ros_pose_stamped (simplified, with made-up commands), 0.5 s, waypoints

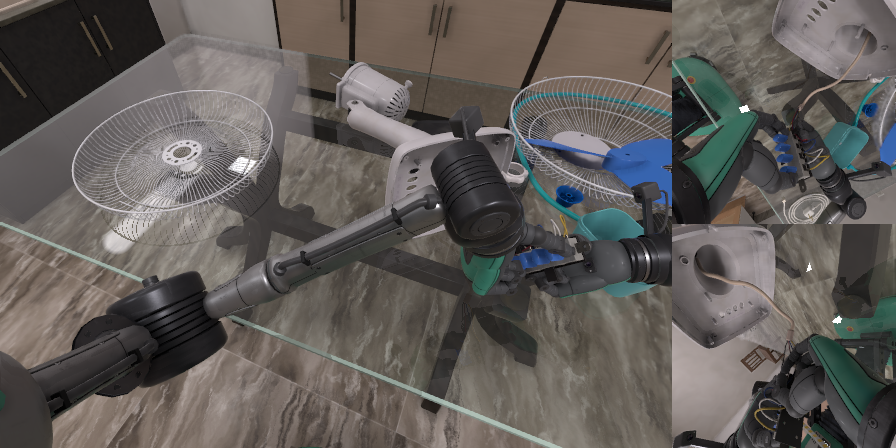R 450 -166 143, -22 90 37, 15 41 -90, 0, tips 21 38 106, 19 53 108, 7 45 62, -10 43 56, -22 42 50. L 416 -173 172, 22 -89 -40, -12 -43 89, 55, tips 11 -11 124, 25 -82 125, 5 -79 125, -10 -43 56, -22 -41 51. Camera 128 16 542, 62 14 -77, 20 -98 -2
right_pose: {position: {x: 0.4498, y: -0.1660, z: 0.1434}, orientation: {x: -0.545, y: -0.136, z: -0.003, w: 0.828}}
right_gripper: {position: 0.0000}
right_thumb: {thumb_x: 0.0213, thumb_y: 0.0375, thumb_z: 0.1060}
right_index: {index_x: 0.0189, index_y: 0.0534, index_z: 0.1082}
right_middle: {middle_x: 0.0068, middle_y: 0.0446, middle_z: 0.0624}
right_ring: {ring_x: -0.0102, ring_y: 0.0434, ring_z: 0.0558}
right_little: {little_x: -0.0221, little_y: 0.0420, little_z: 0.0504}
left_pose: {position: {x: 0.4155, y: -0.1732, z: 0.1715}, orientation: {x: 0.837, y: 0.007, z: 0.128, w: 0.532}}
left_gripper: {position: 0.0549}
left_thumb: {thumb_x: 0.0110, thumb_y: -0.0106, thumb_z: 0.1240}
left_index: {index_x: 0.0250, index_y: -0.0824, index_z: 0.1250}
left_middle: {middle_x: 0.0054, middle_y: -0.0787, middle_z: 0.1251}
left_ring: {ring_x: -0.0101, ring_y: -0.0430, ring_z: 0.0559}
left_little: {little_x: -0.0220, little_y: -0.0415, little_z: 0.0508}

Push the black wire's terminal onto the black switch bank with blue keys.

right_pose: {position: {x: 0.4504, y: -0.1679, z: 0.1421}, orientation: {x: -0.524, y: -0.111, z: -0.060, w: 0.842}}
right_thumb: {thumb_x: 0.0183, thumb_y: 0.0455, thumb_z: 0.1026}
right_index: {index_x: 0.0207, index_y: 0.0440, index_z: 0.1034}
right_ring: {ring_x: -0.0105, ring_y: 0.0427, ring_z: 0.0560}
right_little: {little_x: -0.0215, little_y: 0.0416, little_z: 0.0507}
left_pose: {position: {x: 0.4172, y: -0.1769, z: 0.1699}, orientation: {x: 0.834, y: 0.002, z: 0.125, w: 0.537}}
left_gripper: {position: 0.0401}
left_thumb: {thumb_x: 0.0186, thumb_y: -0.0551, thumb_z: 0.1113}
left_index: {index_x: 0.0221, index_y: -0.0574, index_z: 0.1203}
left_middle: {middle_x: 0.0057, middle_y: -0.0606, middle_z: 0.1191}
left_ring: {ring_x: -0.0102, ring_y: -0.0432, ring_z: 0.0558}
left_little: {little_x: -0.0217, little_y: -0.0415, little_z: 0.0507}
